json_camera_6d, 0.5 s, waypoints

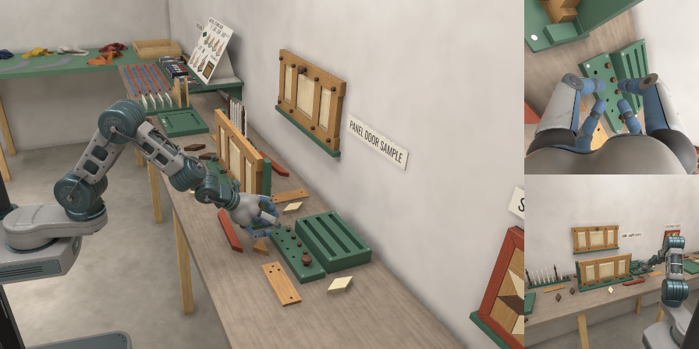R 27 153 1359, 69 45 56, 61 6 -79, 36, tips 0 -28 158, 27 0 157, 0 27 158, -27 0 157. Base. Camera 888, 2 -87 -49
{"arm": {"position": [0.027, 0.153, 1.359], "rotation": [0.388, -0.892, 0.232, 0.606, 0.058, -0.793], "gripper": 0.036, "thumb": [0.000, -0.028, 0.158], "index": [0.027, 0.000, 0.157], "middle": [0.000, 0.027, 0.158], "ring": [-0.027, 0.000, 0.157]}, "base": [0.000, 0.000, 0.000]}

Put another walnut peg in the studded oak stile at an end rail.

{"arm": {"position": [0.025, 0.153, 1.355], "rotation": [0.389, -0.892, 0.231, 0.603, 0.058, -0.795], "gripper": 0.036, "thumb": [0.000, -0.028, 0.158], "index": [0.027, 0.000, 0.157], "middle": [0.000, 0.028, 0.158], "ring": [-0.027, 0.000, 0.157]}, "base": [0.017, 0.000, 0.037]}
